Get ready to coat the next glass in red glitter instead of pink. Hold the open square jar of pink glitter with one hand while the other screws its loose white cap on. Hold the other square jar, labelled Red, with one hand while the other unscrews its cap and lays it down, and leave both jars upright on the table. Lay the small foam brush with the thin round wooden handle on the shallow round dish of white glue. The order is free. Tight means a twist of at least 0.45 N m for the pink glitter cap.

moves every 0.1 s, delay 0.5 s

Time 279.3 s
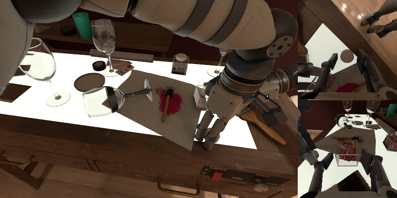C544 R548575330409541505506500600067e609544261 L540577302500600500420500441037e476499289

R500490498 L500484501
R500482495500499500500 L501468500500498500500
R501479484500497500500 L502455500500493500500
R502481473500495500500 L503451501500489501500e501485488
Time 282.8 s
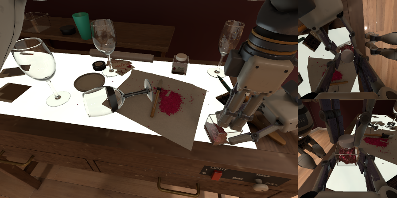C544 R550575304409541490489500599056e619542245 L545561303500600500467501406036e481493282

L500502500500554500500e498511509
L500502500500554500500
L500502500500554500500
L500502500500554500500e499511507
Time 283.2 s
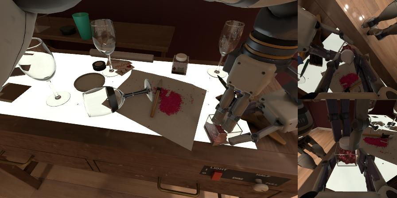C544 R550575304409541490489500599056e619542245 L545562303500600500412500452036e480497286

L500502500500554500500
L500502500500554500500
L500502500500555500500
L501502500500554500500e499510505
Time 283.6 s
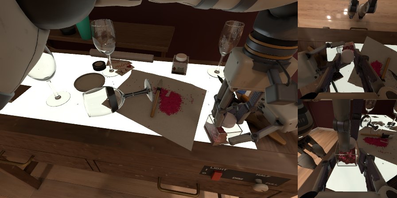C544 R550575304409541490489500599056e619542245 L545563303500600500405500532036e479501289

L500502500500554500500
L500502500500555500500
L500502500500555500500e499509504
L500502500500553500500
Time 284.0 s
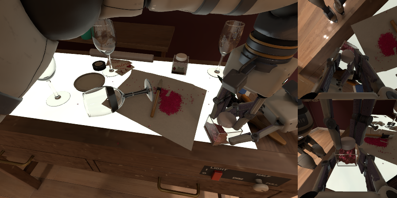C544 R550575304409541490489500599056e619542245 L545563303500600500449500586036e479503290

L500502500500554500500
L500502500500555500500e499507503
L500502500500555500500
L500502500500555500500
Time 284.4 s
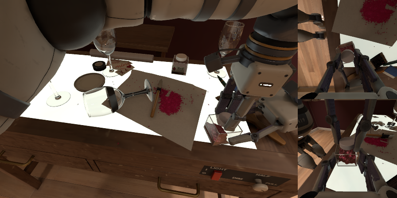C544 R550575304409541490489500599056e619542245 L545563303500600500537500593036e478508293

L500502500500554500500e500508504
L500502499500554500500
L500502500499550500500
L500502500499531500500
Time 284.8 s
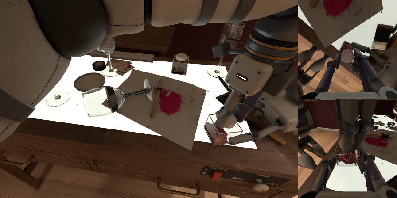C544 R550575304409541490489500599056e619542245 L545563303500600500593500536036e478510293

L500502499500511500500
hold
hold
hold
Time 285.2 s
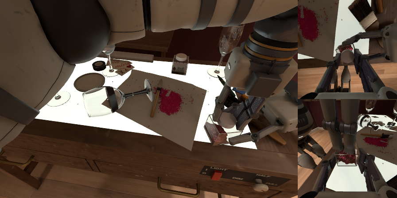C544 R550575304409541490489500599056e619542245 L545563303500600500591500459036e478512294

L500502499500500500513
hold
hold
hold
L500501500
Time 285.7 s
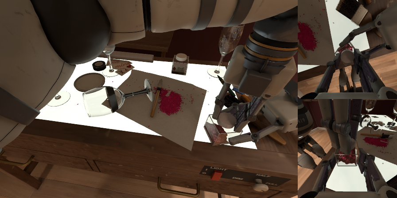C544 R550575304409541490489500599056e619542245 L545563303500600501587500450036e478512294

L500499501500497500500
L500498501500483500500e501500500
L500499500500467500500
L500500500500460500500
L500500500500458500500e501497499
L500500500500459500500
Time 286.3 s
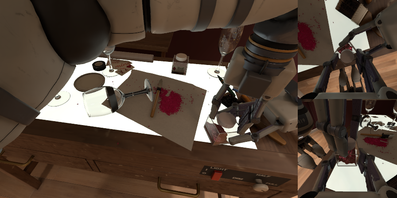C544 R550575304409541490489500599056e619542245 L545563303500600500587500451049e478512294

L500500500499459500500
L500500500500458500500e500498499
L500500500500461500500
L500500500500476500500
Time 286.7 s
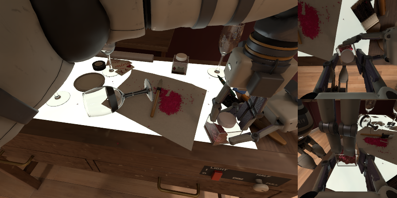C544 R550575304409541490489500599056e619542245 L545563303500600501600500498049e478511294

L500499500500492500500
L500500500
hold
hold
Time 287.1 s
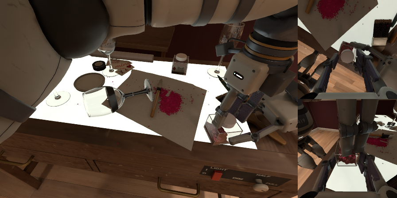C544 R550575304409541490489500599056e619542245 L545563303500600500586500551049e478510293

L500500500500500500476
hold
hold
L500500500500501500500
hold
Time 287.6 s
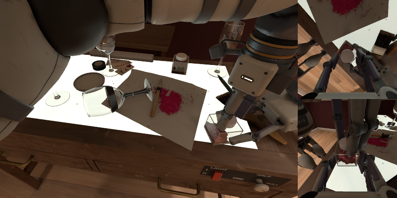C544 R550574304409541490489500599056e619542245 L545562303500600500573500568049e478509293

L500500500500499500500
L500500500500499500500
L500500500500504500500
L500501500500522500500
L500501500500541500500
L500501500500550500500e499507503
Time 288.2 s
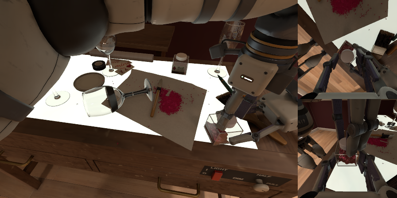C544 R550574304409541490489500599056e619542245 L545562303500600500574500568049e478509293

L500501500500552500500
L500501501500551500500
L500501500500549500500e500506503
L500501500500542500500
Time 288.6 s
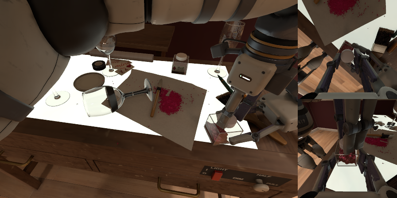C544 R550574304409541490489500599056e619542245 L545562303500600500587500550037e478509293

L500501500500535500500
L501501500500532500500
L501501499500530500500e501506500
L500501499500520500500
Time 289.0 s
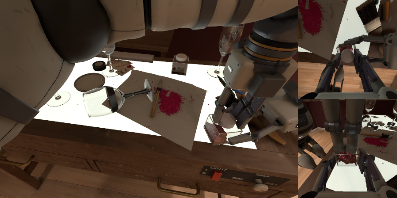C544 R550575304409541490489500599056e619543245 L545563303500600500597500475036e478512294

hold
hold
hold
hold
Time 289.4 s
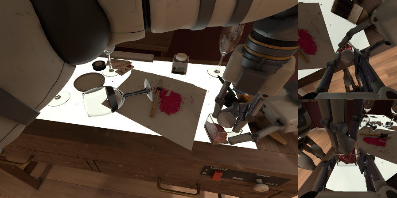C544 R550575304409541493492500600056e620542243 L545563303500600500573500432037e478513295

hold
R500500500500496501522 L500500499500504500517
hold
R500500500500497500500
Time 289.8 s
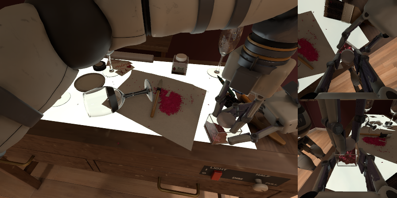C544 R550575304409541493492500600056e620542244 L545563303500600500567500426037e478514295

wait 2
R502499500 L500498501
R515496502 L498487501500499500500
R528492505499501499500 L494476502500498500500
R528489512498506494500 L483477506500492501500
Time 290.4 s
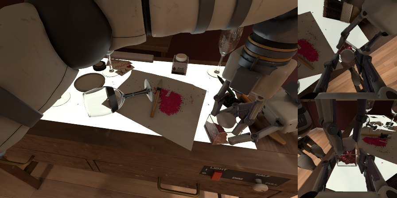C544 R550575304409541492491500600056e620542244 L545563303500600500565500424054e478514295

R521487518497510490500 L472485511500487500500
R510486520496513488500 L465493514499484500500e468496512
R501487519496514488500 L464498514499483501500e466500511
R497488518497515489500 L464501514500483501500e467502510
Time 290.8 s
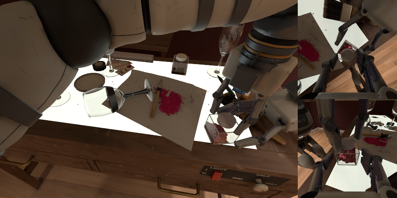C544 R554574305409541491490500599078e620541244 L544560303500600500565500424054e477511294

R496488518498515490500 L464502514500483501500e466503508
R496488519499516491500 L463502514499483500500
R496488519499517491500 L463502514499484501500
R496488518500517492500 L465505514500485501500
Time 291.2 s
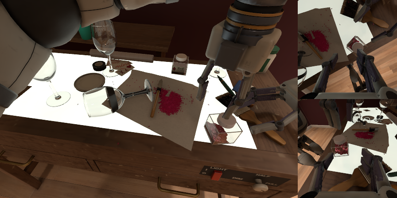C544 R562569311414551500503505600078e620537244 L534554307501600500577500436054e468508298

R496488518501517493500 L469509513500486501500
R496488518501518494500 L477514510499491501500
R496488517502517495500 L484517508499496501500e487511503
R498493511501510498500 L492511504e493509502
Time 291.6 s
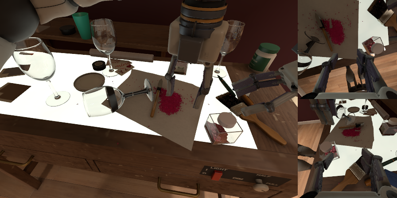C544 R560563320427566519530506595078e620529245 L516554314501600500592499460054e449508301

hold
hold
R500501499501500500500
R500500500
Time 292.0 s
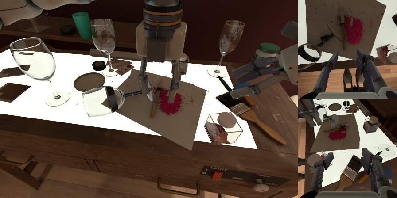C544 R558557328442573536554502584078e619524246 L504559319500600500597500476054e439511302

hold
hold
hold
hold
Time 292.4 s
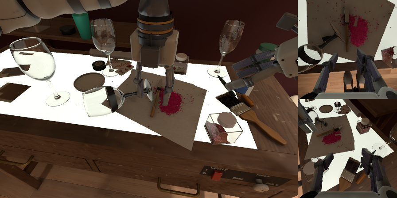C544 R558556330445573540559500581078e619523246 L503560320500600500597500476054e439512302

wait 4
L500514500500500500476
L499527500500501500500
L499531500
L500526500e497516503
L500521500
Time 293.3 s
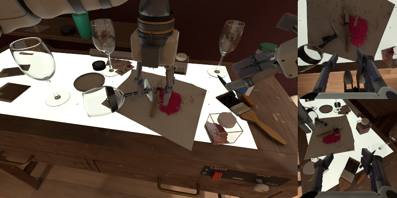C544 R558556330445573541559500581078e619523246 L503560320500600500597500476054e439512302

L500516500
L499509500
L500502500
hold
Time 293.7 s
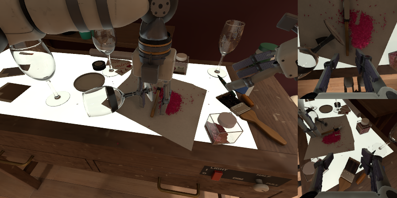C544 R558556330445573541559500581078e619524246 L503573320499600500597501475029e438518304

hold
hold
hold
hold
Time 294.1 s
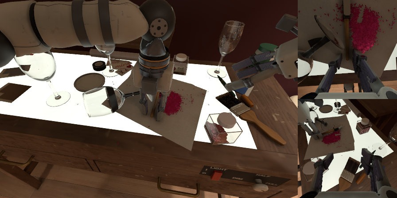C544 R558556330445573541559500581078e619524246 L503577320500600500597500475030e437521304

hold
L500501500500500500470
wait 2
L500500500500501500500
hold
L500500500500499500500
hold
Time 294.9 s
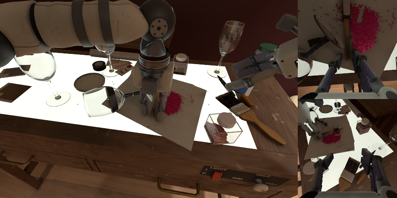C544 R558556330445573541559500581078e619524246 L503577320500600500597500475030e437521304

hold
hold
hold
hold
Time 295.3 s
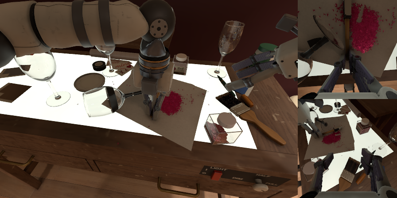C544 R558556330445573541559500581078e619524246 L503577320500600500597500475008e437521304

hold
hold
hold
R495496503500506494500 L510494496501500500500
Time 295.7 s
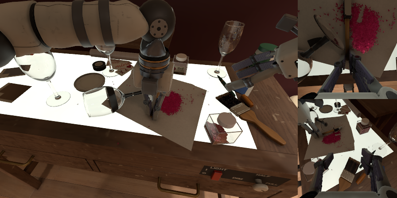C544 R558556330445573541559500581078e619524246 L503577320500600500597500475008e437521304

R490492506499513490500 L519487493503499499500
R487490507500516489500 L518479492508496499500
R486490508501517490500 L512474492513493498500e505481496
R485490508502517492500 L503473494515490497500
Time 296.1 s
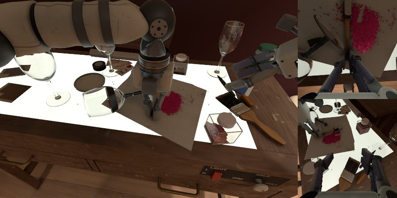C544 R558556330445573541559500581078e619524246 L503577320500600500597500475008e437521304

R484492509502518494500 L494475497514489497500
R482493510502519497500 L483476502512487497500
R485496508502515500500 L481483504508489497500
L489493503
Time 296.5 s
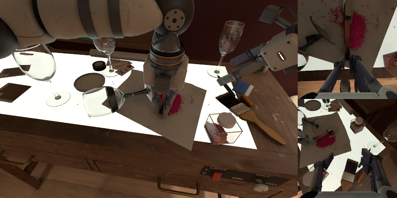C544 R554553333463579549573491568078e616517250 L509570317500600509598501480009e442516304

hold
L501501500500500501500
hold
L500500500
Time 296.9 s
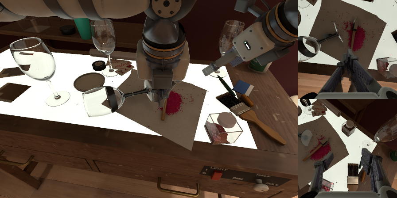C544 R546549337485580559588485544078e606507259 L505559317502595530600498499000e436506300

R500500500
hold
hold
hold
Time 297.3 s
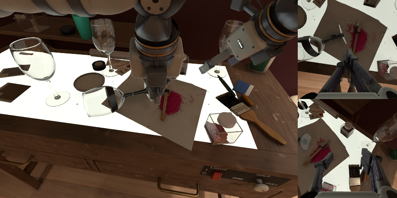C544 R546549337485579559589485543078e606507259 L504559317502595531600498500000e435505300

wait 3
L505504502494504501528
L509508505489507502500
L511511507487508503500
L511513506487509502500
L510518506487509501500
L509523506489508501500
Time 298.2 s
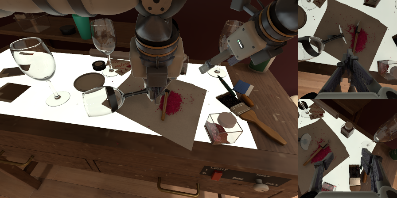C544 R546549337485579559589485543078e606507259 L504559317502595531600498499000e435505300

L506524505493505501500e511519505
L503523502497502500500
L501519501
L500514501
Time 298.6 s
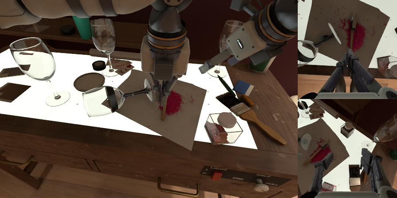C544 R546549337485579559589485543078e606507259 L509564320501600510599501486018e443512303

L500507501
L499502500
hold
L500500500
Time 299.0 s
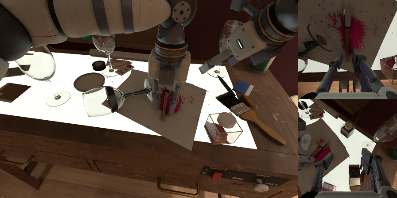C544 R546550337485579559589485543078e606507259 L511574321500600499598500479028e446519304

hold
hold
hold
hold
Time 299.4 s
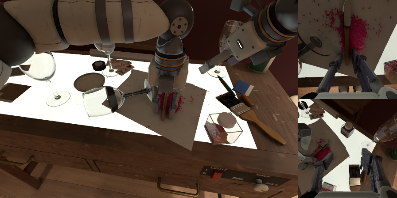C544 R546550337485579559589485543078e606507259 L511577321500600500598500479028e446519304

hold
hold
hold
hold
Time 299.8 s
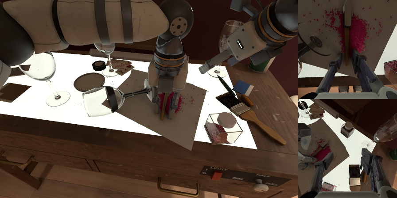C544 R546550337485579559589485543078e606507259 L511577321500600500598500479028e446519304

L500500500500500500472
hold
hold
hold
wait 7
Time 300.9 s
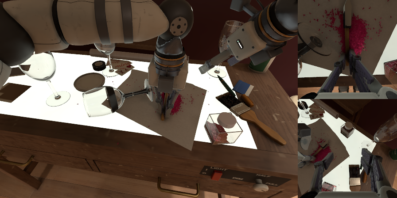C544 R546550337485579559589485543078e606507259 L511577321500600500598500479008e446519304

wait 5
R492501504499507503500 L500489499501499500500
R484503509498514506500 L500478497502498500500
R480504510499516507500 L499471497505493499500e496483496
R480505510501516507500 L497469498509489499500e493482496
R481507510504516505500 L492469499511487498500
R483508509506516503500 L485473501511486498500
R484508509509515502500 L478475505512486497500
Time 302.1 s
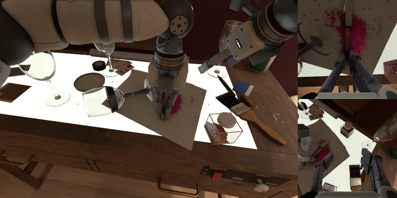C544 R543550338487580559592488537078e602506262 L511574321500600501598500481008e445516304

R486510508512514500500 L473478508512486497500
R488510507514513499500 L468480510512486496500e467491490
R489510507514511499500 L463482512512487495500e464496489
R489512508515510499500 L459485514510486495500e460499487
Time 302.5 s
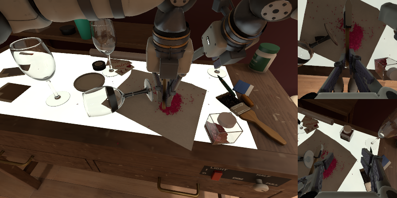C544 R535553343495577563599496513078e593505270 L509560320502599516600499497008e440507301

R489513509516509499500 L457488516507484494500e460503486
R491517512515509499500 L456495519503483493500e462508486
R494520516514508500500 L457500520499483493500e467511487
R498521518510505500500 L459506520495484494500e474514490
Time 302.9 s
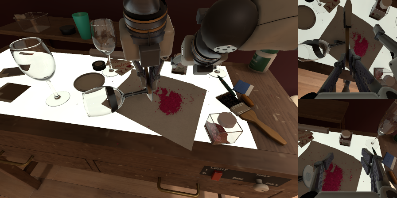C544 R529557346509565576600496491078e583506276 L496551324503594534598491517008e425503296

R502519516 L462510520492485495500
R503512510 L466516521489486496500
L471521521486489498500
L479527520484493500500
